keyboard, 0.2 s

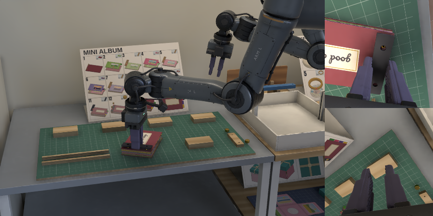R 203 511 1641, -17 98 4, 95 17 -24, 22. L -89 649 1299, 0 100 0, -24 0 -97, 23. Base. Camera 702, 0 37 93, 100 1 0

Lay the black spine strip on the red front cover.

L> f3 x5
